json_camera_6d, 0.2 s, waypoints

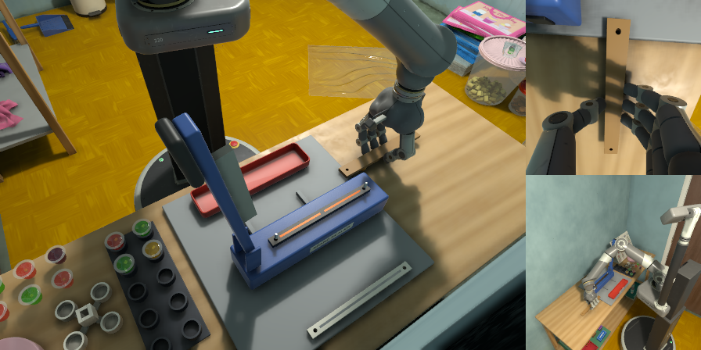R 295 -64 867, -1 60 80, -53 -68 50, 25, tips 0 -24 175, 30 24 178, 0 24 177, -30 24 178. Base. Camera 686, 0 -60 -80
{"arm": {"position": [0.295, -0.064, 0.867], "rotation": [-0.846, 0.425, -0.323, -0.534, -0.682, 0.500], "gripper": 0.025, "thumb": [0.000, -0.024, 0.175], "index": [0.030, 0.024, 0.178], "middle": [0.000, 0.024, 0.177], "ring": [-0.030, 0.024, 0.178]}, "base": [0.000, 0.000, 0.000]}

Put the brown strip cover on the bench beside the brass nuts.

{"arm": {"position": [0.295, -0.064, 0.867], "rotation": [-0.846, 0.425, -0.322, -0.534, -0.681, 0.501], "gripper": 0.011, "thumb": [0.000, -0.021, 0.174], "index": [0.030, 0.022, 0.177], "middle": [0.000, 0.022, 0.177], "ring": [-0.030, 0.022, 0.177]}, "base": [0.000, 0.000, 0.000]}
